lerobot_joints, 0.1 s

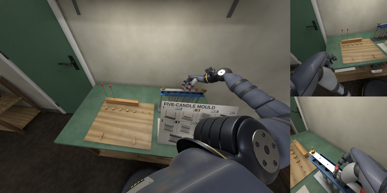R joints 123 120 -120 97 109 -54 -1, 375 -559 241, 18 53 -83, 95 -31 1, 2, tips 16 34 124, 16 58 125, 7 45 63, -10 43 56, -22 42 51. L joints 1 66 21 111 107 -86 0, 401 341 333, -25 -43 -87, -87 50 0, 72, tips 15 12 123, 16 -105 124, 6 -43 74, -10 -40 66, -22 -39 60. Torso joints 761. Base. Head -35 47. Camera 116 -46 692, 56 -39 -73, -57 -82 0
{"right_j1.pos": 122.8, "right_j2.pos": 120.0, "right_j3.pos": -119.6, "right_j4.pos": 96.7, "right_j5.pos": 108.5, "right_j6.pos": -54.2, "right_j7.pos": -0.6, "right_grip.pos": 2, "right_thumb_x.pos": 15.8, "right_thumb_y.pos": 34.4, "right_thumb_z.pos": 123.7, "right_index_x.pos": 16.0, "right_index_y.pos": 58.2, "right_index_z.pos": 125.1, "right_middle_x.pos": 6.7, "right_middle_y.pos": 44.9, "right_middle_z.pos": 62.5, "right_ring_x.pos": -10.0, "right_ring_y.pos": 43.3, "right_ring_z.pos": 55.8, "right_little_x.pos": -22.0, "right_little_y.pos": 41.9, "right_little_z.pos": 51.1, "left_j1.pos": 1.2, "left_j2.pos": 65.7, "left_j3.pos": 21.3, "left_j4.pos": 111.2, "left_j5.pos": 107.0, "left_j6.pos": -85.9, "left_j7.pos": 0.5, "left_grip.pos": 75, "left_thumb_x.pos": 15.1, "left_thumb_y.pos": 12.3, "left_thumb_z.pos": 123.0, "left_index_x.pos": 15.5, "left_index_y.pos": -105.5, "left_index_z.pos": 123.8, "left_middle_x.pos": 5.9, "left_middle_y.pos": -43.3, "left_middle_z.pos": 74.0, "left_ring_x.pos": -10.2, "left_ring_y.pos": -40.1, "left_ring_z.pos": 66.4, "left_little_x.pos": -21.7, "left_little_y.pos": -38.9, "left_little_z.pos": 60.0, "t1.pos": 760.6, "forward.pos": 0.0, "left.pos": 0.0, "turn_left.pos": 0.0, "pan.pos": -34.9, "tilt.pos": 47.0}

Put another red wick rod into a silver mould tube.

{"right_j1.pos": 122.9, "right_j2.pos": 120.3, "right_j3.pos": -120.9, "right_j4.pos": 96.6, "right_j5.pos": 108.6, "right_j6.pos": -53.0, "right_j7.pos": -1.4, "right_grip.pos": 0, "right_thumb_x.pos": 17.1, "right_thumb_y.pos": 44.6, "right_thumb_z.pos": 120.6, "right_index_x.pos": 17.7, "right_index_y.pos": 47.9, "right_index_z.pos": 121.3, "right_middle_x.pos": 6.6, "right_middle_y.pos": 45.0, "right_middle_z.pos": 62.4, "right_ring_x.pos": -10.1, "right_ring_y.pos": 43.5, "right_ring_z.pos": 55.5, "right_little_x.pos": -21.7, "right_little_y.pos": 41.9, "right_little_z.pos": 51.2, "left_j1.pos": 1.2, "left_j2.pos": 65.7, "left_j3.pos": 21.3, "left_j4.pos": 111.2, "left_j5.pos": 107.0, "left_j6.pos": -85.9, "left_j7.pos": 0.4, "left_grip.pos": 75, "left_thumb_x.pos": 15.0, "left_thumb_y.pos": 12.0, "left_thumb_z.pos": 123.1, "left_index_x.pos": 15.7, "left_index_y.pos": -105.7, "left_index_z.pos": 124.2, "left_middle_x.pos": 5.9, "left_middle_y.pos": -43.3, "left_middle_z.pos": 73.9, "left_ring_x.pos": -10.2, "left_ring_y.pos": -40.2, "left_ring_z.pos": 66.2, "left_little_x.pos": -21.6, "left_little_y.pos": -39.0, "left_little_z.pos": 60.2, "t1.pos": 760.7, "forward.pos": 0.0, "left.pos": 0.0, "turn_left.pos": 0.0, "pan.pos": -34.9, "tilt.pos": 47.0}
